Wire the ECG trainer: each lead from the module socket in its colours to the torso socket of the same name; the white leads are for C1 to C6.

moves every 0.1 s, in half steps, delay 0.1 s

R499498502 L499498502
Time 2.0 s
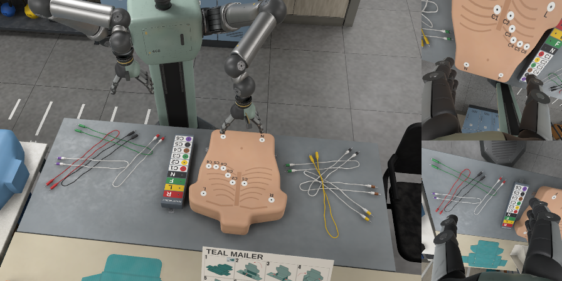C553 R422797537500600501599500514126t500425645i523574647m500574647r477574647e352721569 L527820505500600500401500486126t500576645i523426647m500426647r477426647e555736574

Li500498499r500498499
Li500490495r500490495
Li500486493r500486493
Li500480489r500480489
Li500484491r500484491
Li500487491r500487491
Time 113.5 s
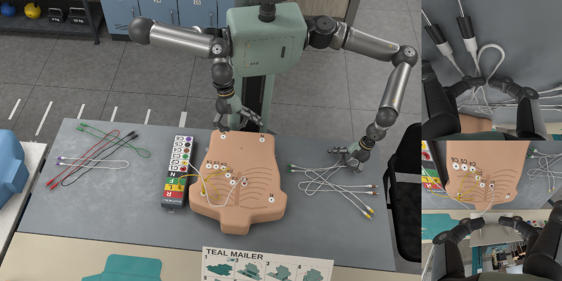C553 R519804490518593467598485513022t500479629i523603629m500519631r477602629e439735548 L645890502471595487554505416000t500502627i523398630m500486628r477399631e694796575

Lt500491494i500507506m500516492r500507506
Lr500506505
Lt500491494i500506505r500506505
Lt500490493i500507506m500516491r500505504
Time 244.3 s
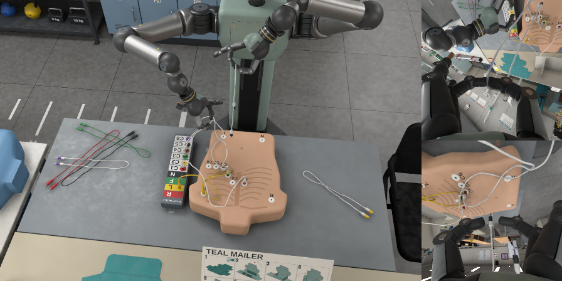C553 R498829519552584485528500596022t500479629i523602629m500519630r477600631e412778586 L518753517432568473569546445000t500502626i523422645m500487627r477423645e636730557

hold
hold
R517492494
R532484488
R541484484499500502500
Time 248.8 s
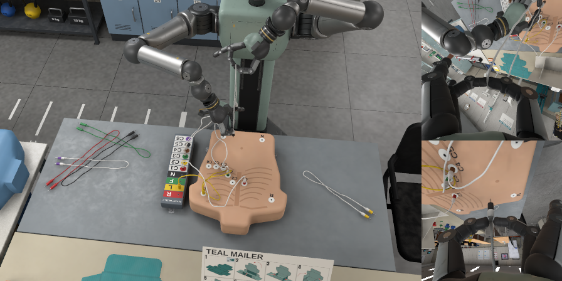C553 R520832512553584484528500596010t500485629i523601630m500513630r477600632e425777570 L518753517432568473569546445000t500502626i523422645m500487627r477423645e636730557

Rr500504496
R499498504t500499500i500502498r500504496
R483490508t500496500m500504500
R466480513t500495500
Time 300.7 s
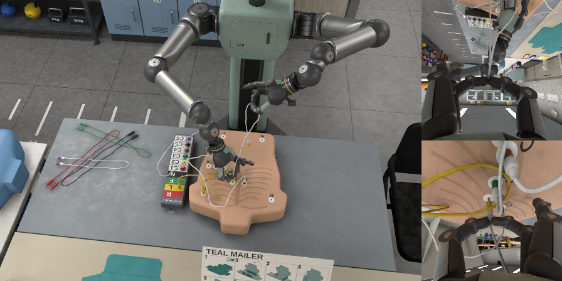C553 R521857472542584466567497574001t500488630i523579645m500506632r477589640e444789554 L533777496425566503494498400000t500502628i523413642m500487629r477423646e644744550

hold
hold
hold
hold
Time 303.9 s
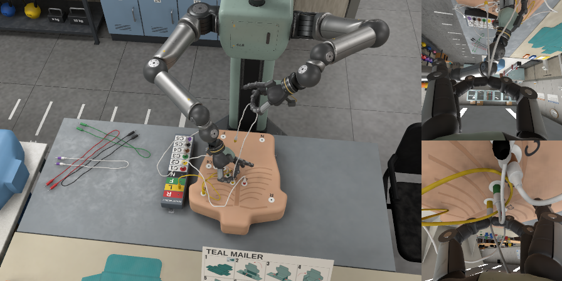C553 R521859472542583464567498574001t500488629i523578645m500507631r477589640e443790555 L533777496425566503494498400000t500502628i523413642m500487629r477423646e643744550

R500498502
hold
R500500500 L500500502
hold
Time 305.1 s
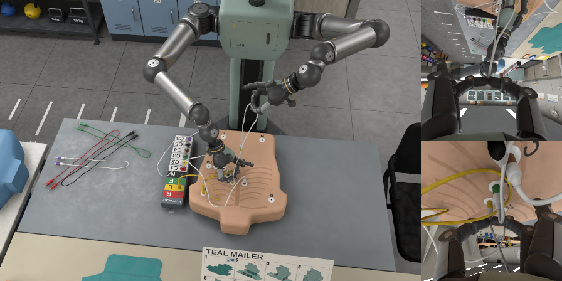C553 R521859472542583464567498574000t500488630i523579644m500506632r477589640e443790555 L533777496425566503494498400000t500502628i523413642m500487629r477423646e644744550

Rt500496499i500517489m500508499r500513490
Rt500495500i500513491m500510499
Rt500494500i500510492m500509500
Rt500497500m500504500
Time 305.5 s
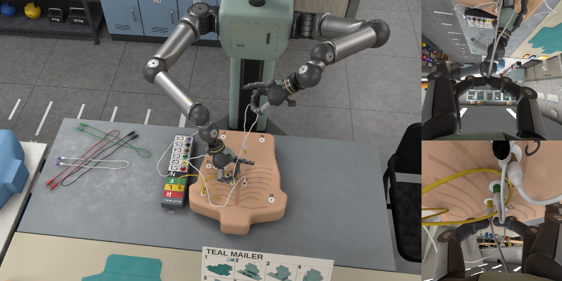C553 R521859472542583464567498574010t500485629i523598633m500513630r477599633e443790555 L533777496425566503494498400000t500502628i523413642m500487629r477423646e644744550

Rt500499500m500500501r500503497
R494492508t500497500m500502500
R485480516t500496500m500503500
R478464528r500503497
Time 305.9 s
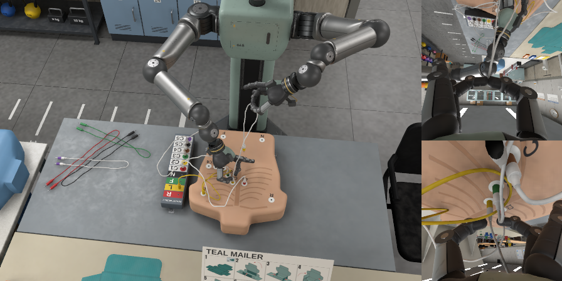C553 R519857473542583464567498574017t500482628i523602629m500517630r477600632e441789556 L533777496425566503494498400000t500502628i523413642m500487629r477423646e644744550

R475450541500498500500
R474438554500492500500
R477428565500484500500
R482422570500478500500
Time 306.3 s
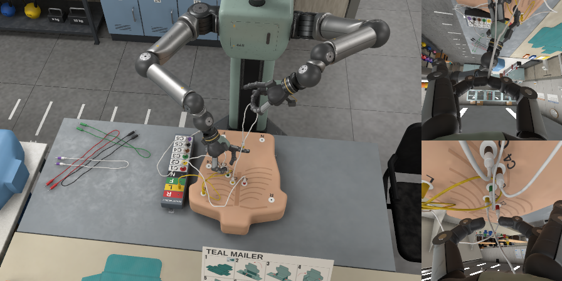C553 R514846482543583466564499577021t500480628i523603629m500519630r477600632e431784563 L533777496425566503494498400000t500502628i523413642m500487629r477423646e644744550

R487418573500472502500
R494422567500468502500
R502430557500470502500
R514446540500476502500
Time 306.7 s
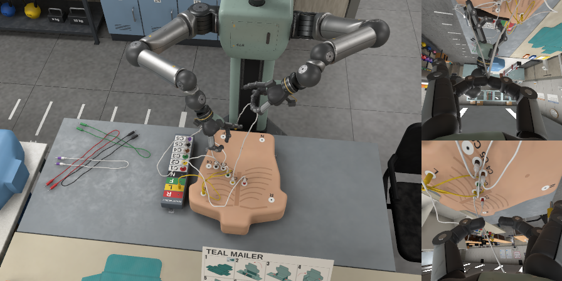C553 R512828498549584476544500590022t500479628i523603629m500519630r477600631e426777569 L533777496425566503494498400000t500502628i523413642m500487629r477423646e644744550

R522458523500482500500e515472492
R521474511502488500500
R509488504
hold
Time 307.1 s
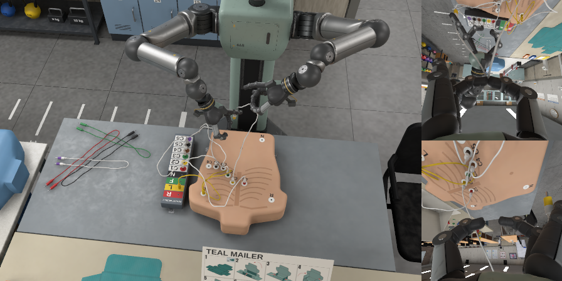C553 R516822501551584481536500593022t500479628i523603629m500519630r477600631e428772568 L533777496425566503494498400000t500502628i523413642m500487629r477423646e643744550

hold
hold
hold
R496506493494500508500t500498500m500502500
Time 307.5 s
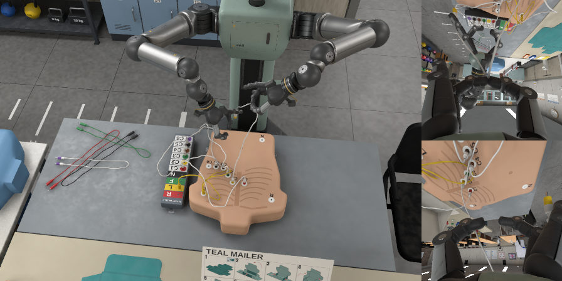C553 R515822501551584481536500593022t500479628i523603629m500519630r477600631e428772568 L533777496425566503494498400000t500502628i523413642m500487629r477423646e643744550

R490516484485500514500
R484522477480500519500
R479526472477500524500
R478528470476500527500
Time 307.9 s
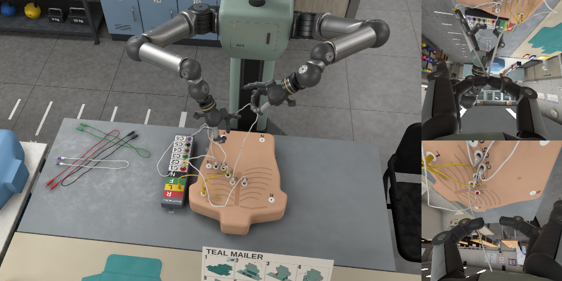C553 R513826497541586471535514593025t500478628i523603629m500521630r477600631e429771567 L533777496425566503494498400000t500502628i523413642m500487629r477423646e644744550

R481528472476500527500
R484524475479500522500
R487516481483500516500
R494508491
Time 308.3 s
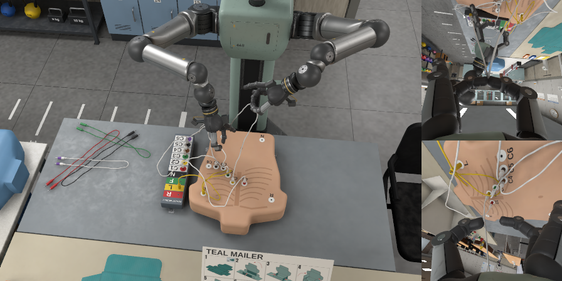C553 R508832490526586457530535589025t500478628i523603629m500521630r477600631e431771565 L533777496425566503494498400000t500502628i523413642m500487629r477423646e643744550

R498500500497502503500
hold
R500498502
hold
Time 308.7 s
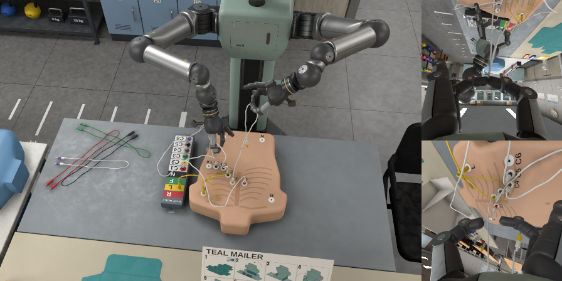C553 R508833489523586455530538587025t500478628i523603629m500521630r477600631e431771565 L533777496425566503494498400000t500502628i523413642m500487629r477423646e644744550

hold
hold
R500500502
hold
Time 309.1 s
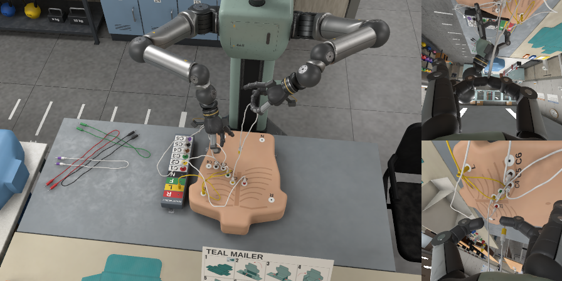C553 R508833489523586455530538587025t500478628i523603629m500521630r477600631e431771565 L533777496425566503494498400000t500502628i523413642m500487629r477423646e644744550

hold
hold
Rt500500501
Rt500507505i500491507m500496503r500494505
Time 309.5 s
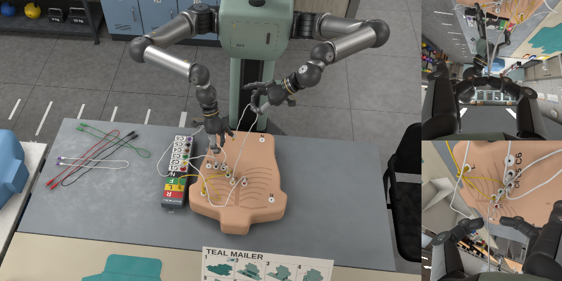C553 R508833489523586455530538587025t500478628i523603629m500521630r477600631e431771565 L533777496425566503494498400000t500502628i523413642m500487629r477423646e644744550

Rt500524511i500462523m500496515r500468519
Rt500541509i500434527m500492522r500440525
Rt500553499i500424521m500490520r500419519
Rt500547490i500435508m500490511r500440508
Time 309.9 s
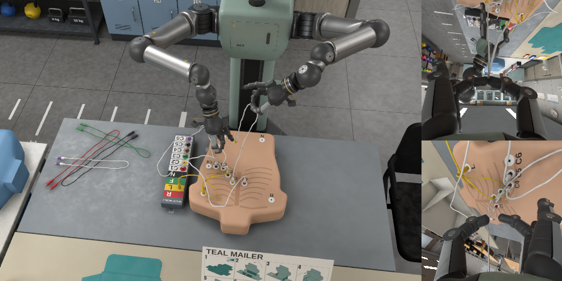C553 R508833489523586455530538587002t500499641i523562653m500519649r477561653e431771565 L533777496425566503494498400000t500502628i523413642m500487629r477423646e644744550

hold
Ri500480498m500482498r500488498
Rt500513490i500490496m500482497r500494497
Rt500500498i500492487m500471485r500494487
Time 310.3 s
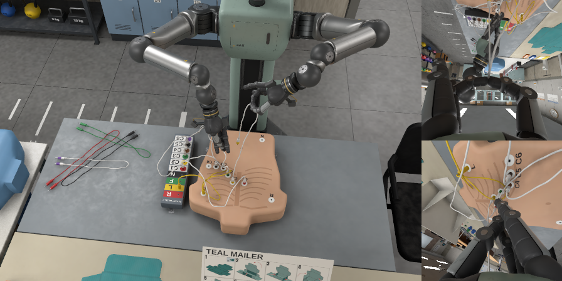C553 R508833489523586455530538587000t500522643i523510656m500532658r477510656e431771565 L533777496425566503494498400000t500502628i523413642m500487629r477423646e644744550

Rt500486501i500493468m500474468r500497468
Rt500479501i500504460m500483458r500501458
Rt500480501i500509468m500484460r500508467
Rt500481504m500486469r500509483
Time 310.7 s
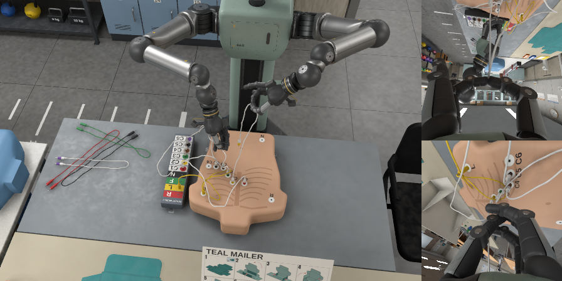C553 R508833489523586455530538587000t500513640i523502621m500525637r477502621e431771565 L533777496425566503494498400000t500502628i523413642m500487629r477423646e644744550

Rm500496486
Rt500495500i500504497r500504497
Rt500498500i500502496m500500496r500502497
Rt500499502m500499496
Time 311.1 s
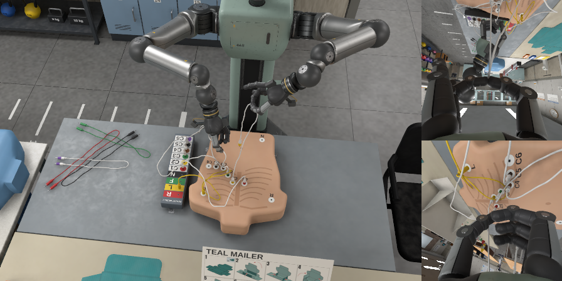C553 R508833489523586455530538587000t500500643i523510611m500514613r477510610e431771565 L533777496425566503494498400000t500502628i523413642m500487629r477423646e644744550

Rt500500501
R501494504501500498500t500501501m500499498
R503482505508500492500m500499499
R504472507515500484500
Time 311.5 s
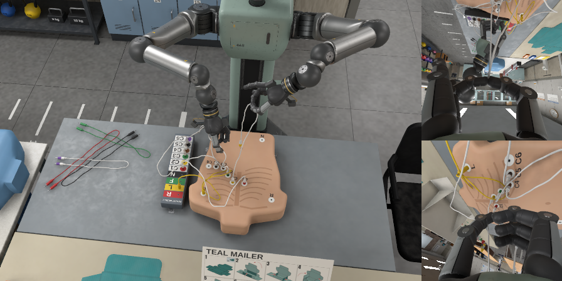C553 R508832489525586456531536588000t500499644i523511608m500513609r477511608e431771565 L533777496425566503494498400000t500502628i523413642m500487629r477423646e644744550

R504464509519498479500m500499499
R502458510523498476500t500501500
R504454509524500473500
R505460511525500475500m500499500
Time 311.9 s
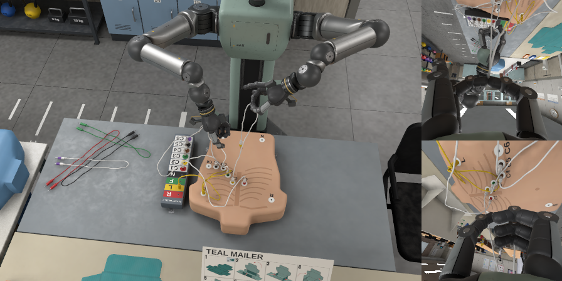C553 R509824491539587469534517592000t500500645i523511608m500512608r477511608e430771566 L533777496425566503494498400000t500502628i523413642m500487629r477423646e644744550

R504466509519500479500
R504476507513500484500
R501488506
R501496504
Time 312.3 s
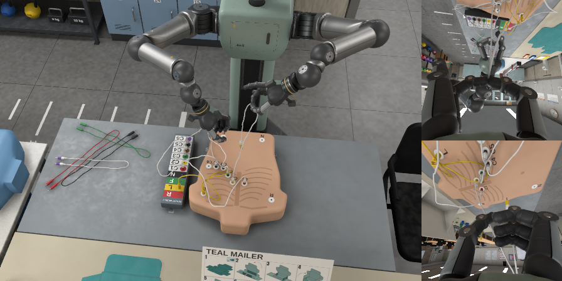C553 R510818492551584480536500593000t500500645i523511608m500511608r477511608e430771566 L533777496425566503494498400000t500502628i523413642m500487629r477423646e644744550

hold
hold
Rt500498501i500501503m500500502r500501502
R500498502t500483506i500512520m500507517r500512520
Rt500456508i500542536m500528535r500542536
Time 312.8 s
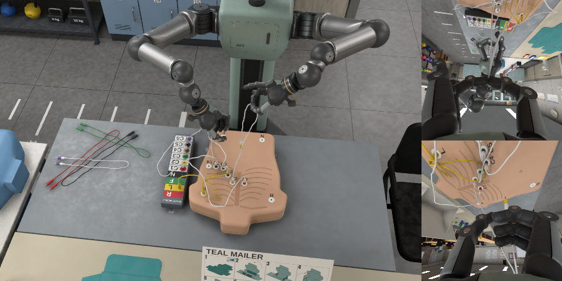C553 R510818492551584480536500593000t500498646i523512613m500512612r477512613e430771566 L533777496425566503494498400000t500502628i523413642m500487629r477423646e644744550

Rt500438503i500577525m500552536r500577525
Rt500437496i500576507m500556522r500575506
Rt500455492i500553489r500552489
Rr500523489
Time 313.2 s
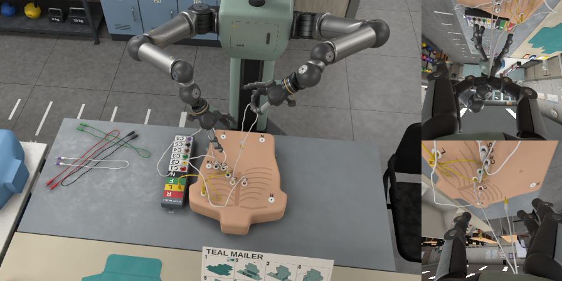C553 R510818492551584480536500593123t500431648i523596635m500571647r477594635e430770566 L533777496425566503494498400000t500502628i523413642m500487629r477423646e644744550

Ri500508494
Ri500508493r500505496
R504502509t500501499i500507494m500498500r500504497
R515508525502500500500t500505500m500494500
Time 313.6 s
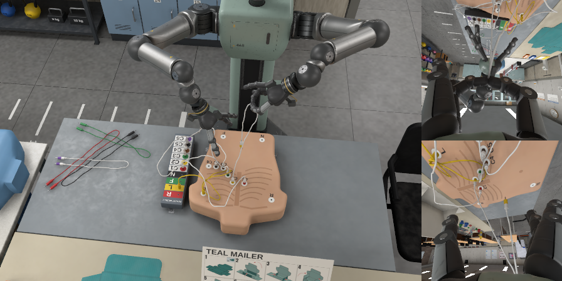C553 R510818493551584480536500593126t500426645i523600631m500573647r477600631e430771566 L533777496425566503494498400000t500502628i523413642m500487629r477423646e644744550

R524514537t500508500m500491500e495506503
R527516543t500510499m500490499
R522514538t500510499m500490499
R511506520t500508499m500490499
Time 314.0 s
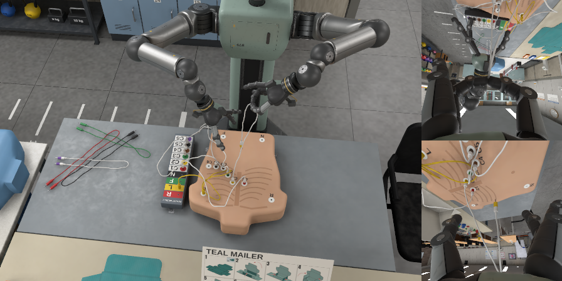C553 R515822501551584481536499593107t500436645i523601631m500561647r477603629e428773568 L533777496425566503494498400000t500502628i523413642m500487629r477423646e644744550

Rt500507500m500490500
Rt500506500m500489500
Rt500506500m500488500
Rt500507500m500488495
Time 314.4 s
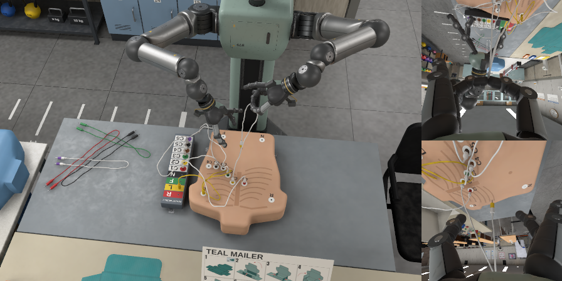C553 R516822501551584481536499593088t500443645i523601631m500549646r477603629e428773568 L533777496425566503494498400000t500502628i523413642m500487629r477423646e644744550

Rt500508499m500488490
Rt500509500m500488487
Rt500509498m500489488
Rt500509495m500490493
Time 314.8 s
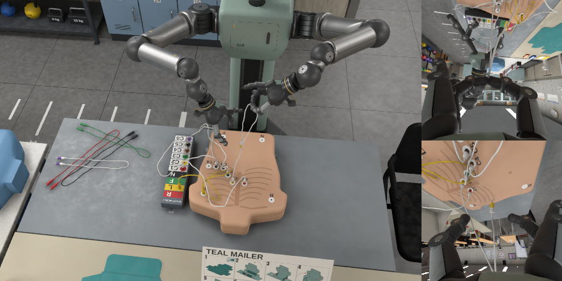C553 R516822501551584481536499593064t500451645i523601631m500533634r477603629e428773568 L533777496425566503494498400000t500502628i523413642m500487629r477423646e644744550

Rt500509492m500490497
Rt500509489m500494499
Rt500510487m500494499
Rt500510491m500494500
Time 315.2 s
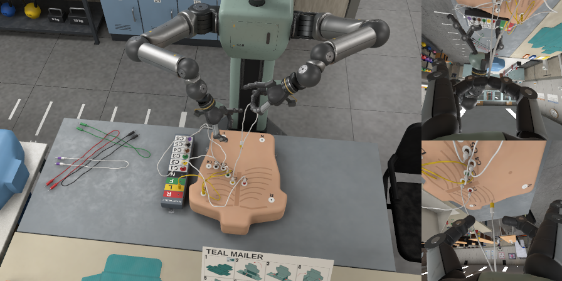C553 R516822501551584481536499593043t500464634i523601631m500524631r477603629e428773568 L533777496425566503494498400000t500502628i523413642m500487629r477423646e644744550

Rt500509495m500495500
Rt500507499
Rt500506500
R502500501t500507501
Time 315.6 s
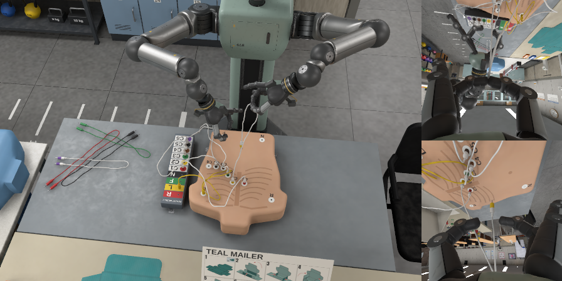C553 R516822501551584481536499593029t500473629i523601631m500519631r477603629e428773568 L533777496425566503494498400000t500502628i523413642m500487629r477423646e644744550

R510512500t500505500
R522526497t500505500
R533532492t500500499m500497499
R539530490498500500500t500503498i500499500m500493497r500498502
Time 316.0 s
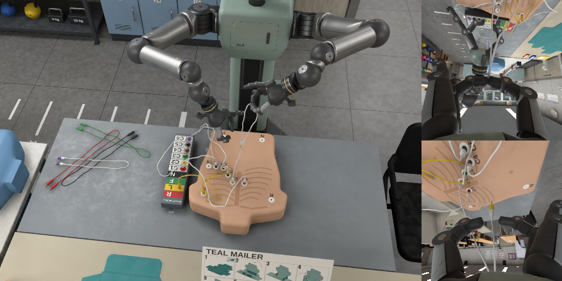C553 R520827500551584481535499593023t500478629i523601631m500519631r477603629e430775565 L533777496425566503494498400000t500502628i523413642m500487629r477423646e644744550

R538522488t500501500i500502498m500501500r500499500
R536514489i500503497
R527506493i500504496r500501499
R518502498t500501500m500499501
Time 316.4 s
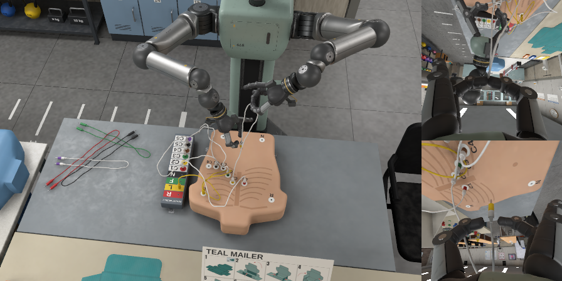C553 R528831497551584481535500593023t500478629i523599632m500519630r477599632e435777560 L533777496425566503494498400000t500502628i523413642m500487629r477423646e644744550

Rt500505500m500495500
Rt500506500
Rm500495500r500502498
R500498502t500504500m500495500
